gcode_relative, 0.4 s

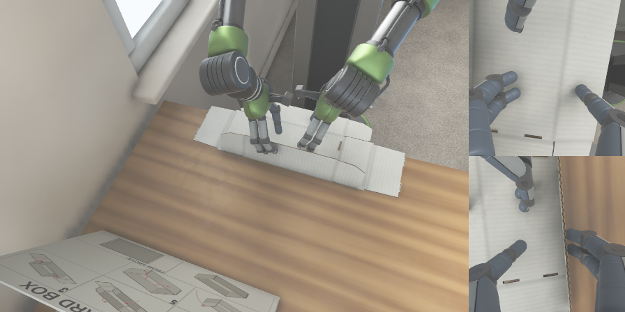R 436 -42 51, 17 37 -91, 98 -2 18, 52, tips 0 -36 145, 12 32 146, -12 34 146. L 363 32 18, 7 -30 -95, -100 -1 -7, 76, tips 0 48 146, 12 -47 147, -12 -43 144. Base. Camera 871 96 704, -47 -27 -84, -36 93 -10

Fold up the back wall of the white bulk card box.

T1 G91 G1 X29.0 Y-0.5 Z18.8 A-0.1 B-2.6 C0.1 S53.2
T1 M100 (index) 0.0 2.7 0.2
T1 M100 (middle) 0.0 3.5 0.1
T2 G91 G1 X0.3 Y0.0 Z-0.1 A0.0 B0.0 C0.0 S78.4
